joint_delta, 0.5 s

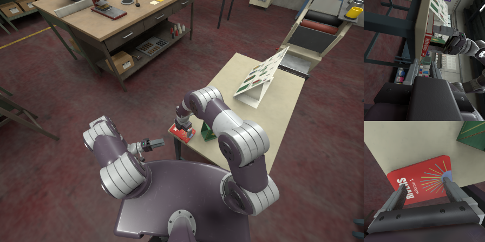R joints -34 43 42 70 0 25 -108, 408 43 832, 0 0 -100, -61 -79 0, 93. L joints 46 91 27 74 -115 -85 79, 320 168 810, 34 -94 0, 0 0 100, 31. Torso joints 767. Base. Camera 8 9 1627, 51 5 -86, 10 -99 0

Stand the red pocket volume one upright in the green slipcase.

R460475534543497457456501 L500498501502501500500500 T499 B500500500
